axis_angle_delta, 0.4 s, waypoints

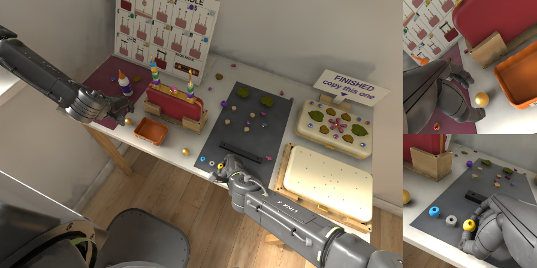R 408 -200 3, 0 42 -91, 100 0 0, 6, tips 15 26 90, 15 51 91, 5 37 53, -8 35 48, -18 34 43. L 426 165 41, -1 0 -100, -99 -17 1, 45, tips 13 -11 104, 20 -68 105, 6 -68 105, -8 -34 55, -18 -33 50. Base. Camera 149 -220 644, 47 17 -87, 41 -91 4

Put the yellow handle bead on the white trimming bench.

right position: 0.1 0.0 -0.5; rotation: -0.58 -0.17 -0.80 0.5; gripper: 0.0; thumb: 0.0 0.4 -0.1; index: 0.1 -0.4 -0.1; middle: 0.0 0.0 0.0; ring: 0.0 0.0 0.0; little: 0.0 0.0 0.0
left position: -0.1 0.0 0.1; gripper: 4.5; thumb: 0.0 0.0 0.0; index: 0.0 0.0 0.0; middle: 0.0 0.0 -0.1; ring: 0.0 0.0 0.0; little: 0.0 0.0 0.0
base: 0.0 0.0 0.0
